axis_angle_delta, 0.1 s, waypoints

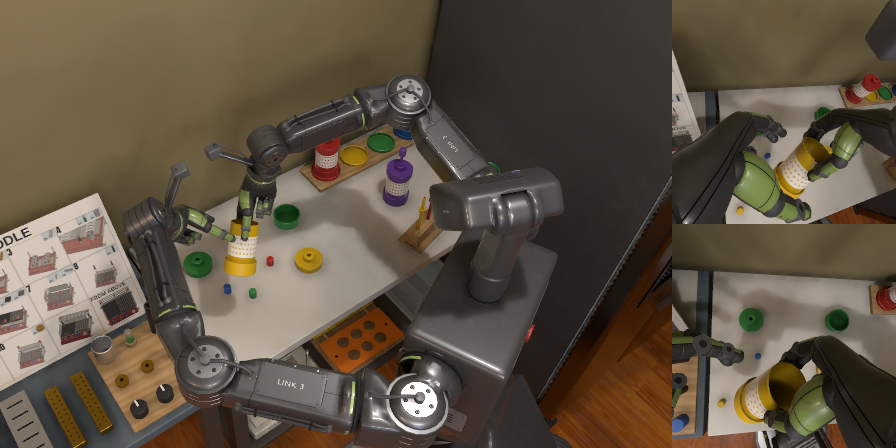R 533 -46 1069, -17 57 -80, 50 -65 -57, 51, tips 15 14 124, 25 80 125, 6 80 125, -10 43 56, -22 42 51. L 556 12 1115, -56 -51 -65, -83 37 42, 87, tips 15 4 124, 23 -98 125, 6 -98 125, -10 -40 66, -21 -39 59. Base. Camera -28 694 2148, 28 -60 -75, -88 -48 5

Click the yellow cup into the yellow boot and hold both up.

right position: -0.9 0.8 0.8; rotation: 0.44 0.43 -0.79 4.2; gripper: 3.7; thumb: 0.6 5.3 -2.2; index: -0.4 -2.7 -0.6; middle: 0.0 -2.7 -0.9; ring: 0.0 0.0 0.0; little: 0.1 0.0 0.0
left position: 0.5 -0.1 -2.3; rotation: -0.09 0.71 -0.70 9.5; gripper: 8.7; thumb: 0.0 0.0 0.0; index: 0.0 0.0 0.0; middle: 0.0 0.0 0.0; ring: 0.0 -0.1 -0.2; little: 0.0 0.0 -0.1
base: 0.0 0.0 0.0
